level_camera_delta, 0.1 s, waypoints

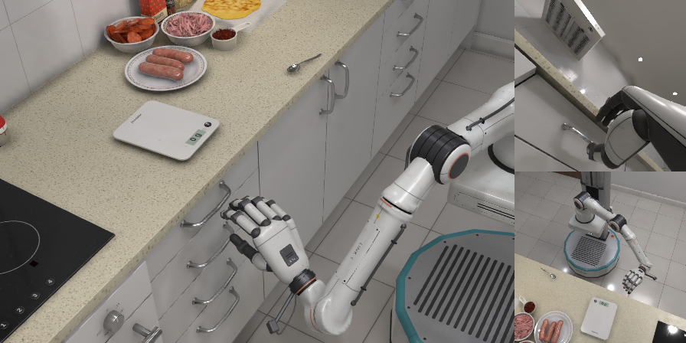R -93 1131 1103, -67 21 72, -14 -98 15, 52, tips 21 30 176, 30 103 178, 6 103 177, -18 104 173, -39 107 155. Camera 1941, -2 66 75, 100 3 0

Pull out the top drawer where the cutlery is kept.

R463516543499501501486t500507500i500491500m500493500r500491500l500491500
